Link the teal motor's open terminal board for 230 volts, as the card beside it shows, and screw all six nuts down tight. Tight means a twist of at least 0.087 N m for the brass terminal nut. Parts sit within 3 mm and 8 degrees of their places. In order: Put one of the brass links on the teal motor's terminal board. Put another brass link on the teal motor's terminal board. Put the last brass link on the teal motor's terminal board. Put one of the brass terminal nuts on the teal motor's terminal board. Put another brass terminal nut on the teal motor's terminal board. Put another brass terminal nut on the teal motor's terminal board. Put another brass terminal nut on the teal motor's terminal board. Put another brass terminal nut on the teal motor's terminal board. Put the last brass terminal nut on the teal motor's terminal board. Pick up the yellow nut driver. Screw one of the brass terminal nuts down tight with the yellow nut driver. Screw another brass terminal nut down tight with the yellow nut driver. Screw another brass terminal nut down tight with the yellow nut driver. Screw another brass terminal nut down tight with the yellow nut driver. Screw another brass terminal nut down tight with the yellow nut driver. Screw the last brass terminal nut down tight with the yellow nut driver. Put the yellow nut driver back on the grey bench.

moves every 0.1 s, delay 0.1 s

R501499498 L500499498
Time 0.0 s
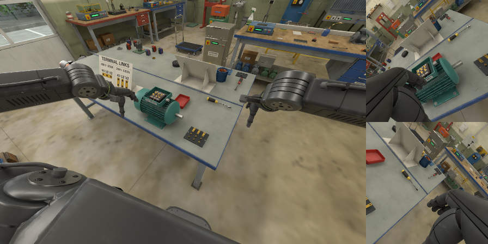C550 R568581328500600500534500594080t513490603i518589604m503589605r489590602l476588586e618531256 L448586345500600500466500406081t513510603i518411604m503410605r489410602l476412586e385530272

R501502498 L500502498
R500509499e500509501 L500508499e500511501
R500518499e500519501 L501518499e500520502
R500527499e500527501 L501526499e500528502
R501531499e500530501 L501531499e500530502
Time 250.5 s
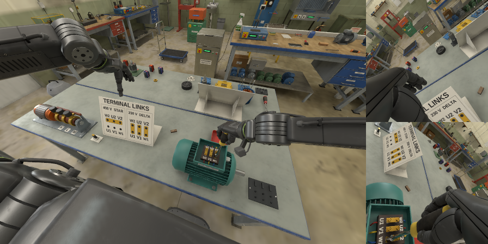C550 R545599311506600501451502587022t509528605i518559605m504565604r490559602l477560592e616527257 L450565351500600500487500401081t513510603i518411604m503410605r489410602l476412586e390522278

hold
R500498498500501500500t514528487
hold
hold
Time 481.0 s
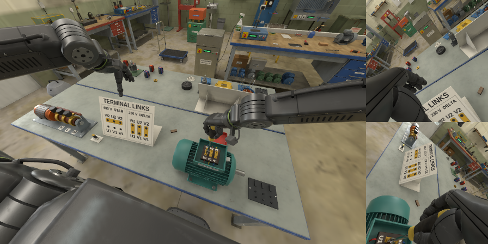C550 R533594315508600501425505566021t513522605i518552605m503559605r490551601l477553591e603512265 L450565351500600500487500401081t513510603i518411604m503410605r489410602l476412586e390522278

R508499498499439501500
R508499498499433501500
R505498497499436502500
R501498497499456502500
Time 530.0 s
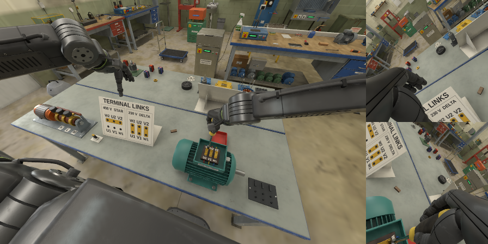C550 R534594322504600496464505593020t513522604i518551605m504559604r489551601l477553592e597512269 L450565351500600500487500401081t513510603i518411604m503410605r489410602l476412586e390522278

R503497497501447502500e527527493
R504498498501449502500
R505498498500446502500
R506499497500441501500
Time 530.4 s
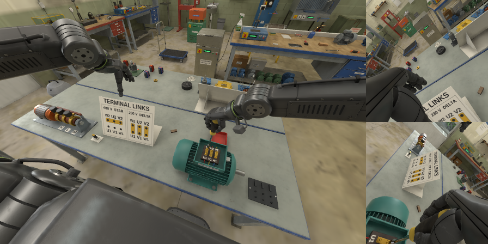C550 R535594321506600500417505555020t513522604i518551605m504559604r489551601l477553592e606519266 L450565351500600500487500401081t513510603i518411604m503410605r489410602l476412586e390521278

R505498497499435501500e499553518
R504498498499433502500e484541525
R502498498499445502500t499523491e480527523
R501498498499467502500
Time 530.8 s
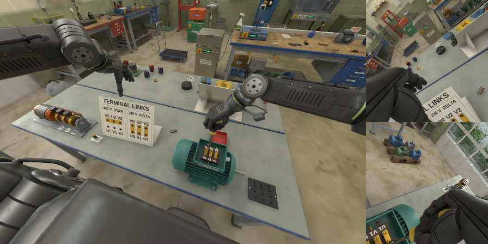C550 R537593321504600503401505484020t513522604i518551605m504559604r489551601l477553592e607537271 L450565351500600500487500401081t513510603i518411604m503410605r489410602l476412586e389522278

hold
hold
hold
hold
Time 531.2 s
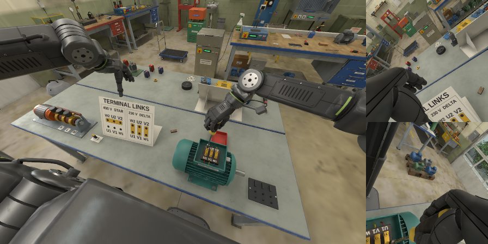C550 R537593321502600503406503465020t513522604i518551605m504559604r489551601l477553592e604540274 L450565351500600500487500401081t513510603i518411604m503410605r489410602l476412586e390521277

hold
R499508499499500500500
R499514499498500499500
R500516499
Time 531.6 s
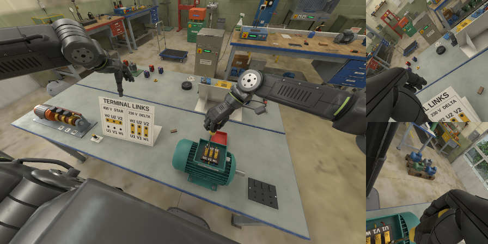C550 R537594321503600502406503465020t513522604i518551605m504559604r489551601l477553592e604541274 L450565351500600500487500401081t513510603i518411604m503410605r489410602l476412586e390522278

R501511499499503500500
R500505498500521500500e510494491
R498502498501542500500e518484483
R497502498501557500500
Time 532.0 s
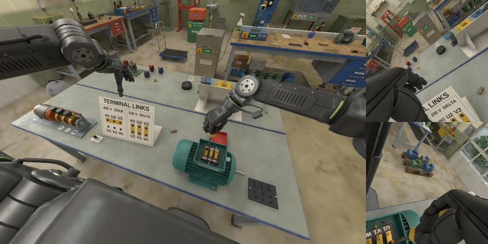C550 R537598321503600500404503471019t513522603i518551605m504559604r489551601l477553592e604543274 L450565351500600500487500401081t513510603i518411604m503410605r489410602l476412586e390521277

R497501498501562500500e512460480
R497501499500558501500
R497501500500552502500e483441493
R497501500500547502500e476447498
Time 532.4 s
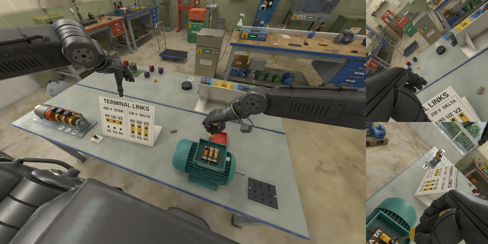C550 R535598322504600498411505545019t513522603i518550604m504558604r489551601l477553592e608530269 L450565352500600500487500401081t513510603i518411604m503410605r489410602l476412586e390522278

R498501499500545501500e483470501
R498501499500545500500e492495505
R499501501501548500500
R500501503502554500500
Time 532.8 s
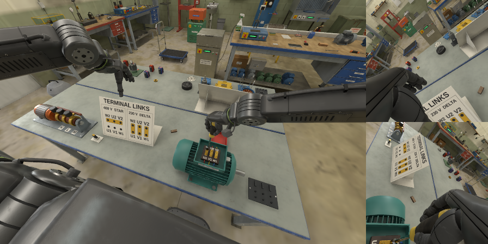C550 R535598322503600496446505584019t513522603i518550604m504558604r489551601l477553592e603518268 L450565352500600500487500401081t513510603i518411604m503410605r489410602l476412586e390521278

R500501504502560500500e475505522
R499501504501564500500e461496525
R499501504501565500500e453493526
R501501504501565500500e448492524
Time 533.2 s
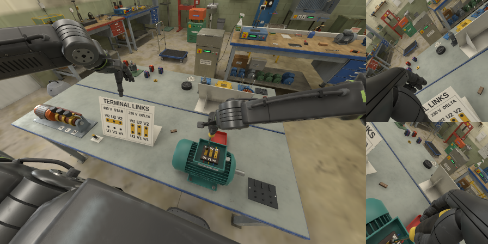C550 R534598323500600496503504600019t513522603i518550604m504558604r489551601l477553592e596520274 L450565352500600500487500401081t513510603i518411604m503410605r489410602l476412586e389521278

R502498502501557499500e455494519
R502492500501537499500
R502487498501510499500
R501488497501478500500
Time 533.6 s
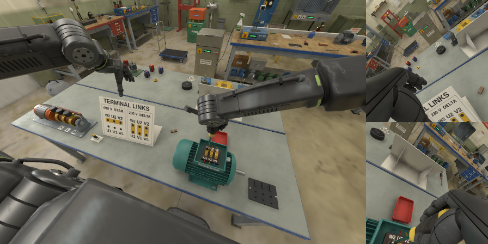C550 R535597324498600497566504575019t513522603i518551605m504558604r489551601l477553592e583517280 L450565351500600500487500401081t513510603i518411604m503410605r489410602l476412586e391521278

R500493494500454500500e531495483
R500496493500441500500e540499478
R500497493500436500500e541502476
R500497494500435500500e540504475
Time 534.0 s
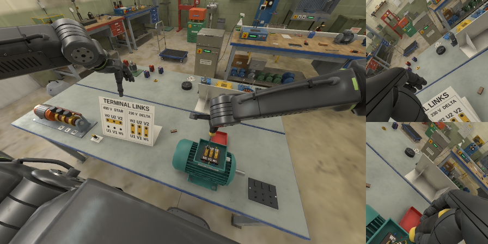C550 R534595323499600496521504598019t513522603i518551605m504558604r489551601l477553592e590515276 L450565351500600500487500401081t513510603i518411604m503410605r489410602l476412586e390521278

R501498494500437500500e533503477
R502498494500440501500e525502481
R503498495501443501500e519505487
R504497497501447502500e520519493
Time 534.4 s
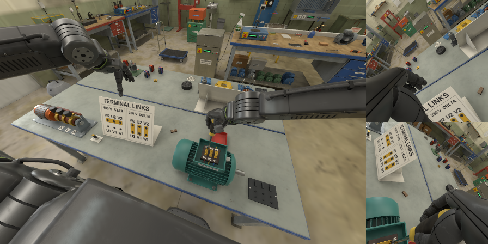C550 R534594322503600495458505590019t513522603i518551605m504558604r489551601l477553592e601516268 L450565351500600500487500401081t513510603i518411604m503410605r489410602l476412586e390521278

R504497498501449502500e522537499
R504497498500448502500e520551504
R504498497500444502500e512556510
R505498497500439502500e498549517
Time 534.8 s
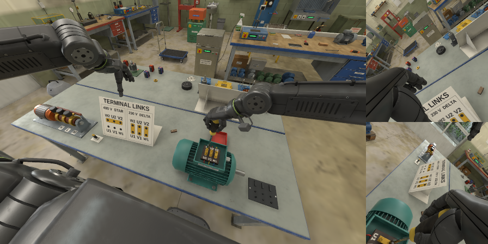C550 R535594321505600498409505542019t513522603i518551605m504558604r489551601l477553592e608525266 L450565351500600500487500401081t513510603i518411604m503410605r489410602l476412586e390521278

R505498498500436501500e485538523
R503497498500443501500e478528525
R501497498499462501500
R500498498499482501500
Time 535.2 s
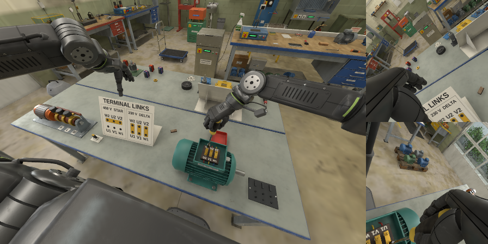C550 R537593321504600501404504474019t513522603i518551605m504558604r489551601l477553592e606539272 L450565351500600500487500401081t513510603i518411604m503410605r489410602l476412586e390522277

hold
hold
hold
hold
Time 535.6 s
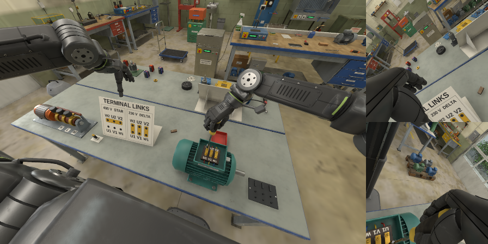C550 R537593321503600501406503465019t513522603i518551605m504558604r489551601l477553592e604541275 L450565351500600500487500401081t513510603i518411604m503410605r489410602l476412586e390522278

R508504496501500504500
R516509494502500508500
R518512493502500510500
R516511494502500508500e513512489
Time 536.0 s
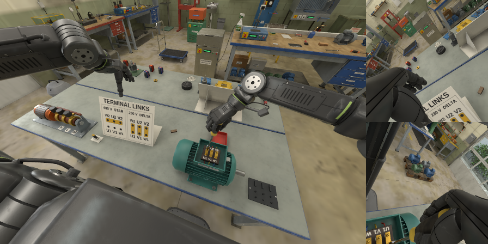C550 R540595320498600502406499465019t513522603i518551605m504558604r489551601l477553592e606543273 L450565351500600500487500401081t513510603i518411604m503410605r489410602l476412586e390522277

R509509495
R503506497500502502500
R497504499499513501500
R495503500497526501500
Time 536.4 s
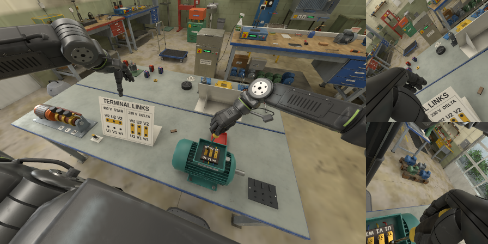C550 R542597320492600504406494465019t513522603i518551605m504558604r489551601l477553592e609546270 L450565351500600500487500401081t513510603i518411604m503410605r489410602l476412586e389521278

R495503500496535501500e513493486
R497500499496536502500e513489485
R499500498497526502500
hold
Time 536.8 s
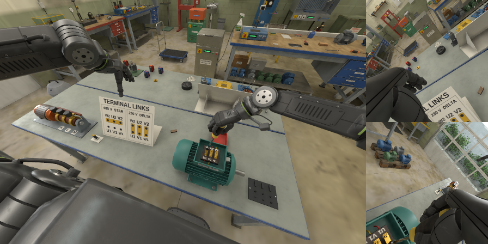C550 R541599320492600502400492499019t513522603i518551605m504558604r489551601l477553592e614545265 L450565351500600500487500401081t513510603i518411604m503410605r489410602l476412586e390522278

hold
R500500499500501500500
Rt499523492i499488495m500491498
hold
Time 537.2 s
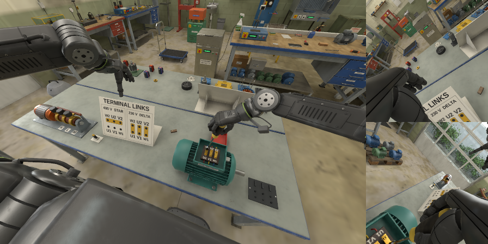C550 R540598320491600502401491511019t513522603i518551605m504558604r489551601l477553592e615543264 L450565351500600500487500401081t513510603i518411604m503410605r489410602l476412586e390522278

R500500498500503500500
R499500499498520500500
R498500499496535501500e502472492
R498500499496532501500
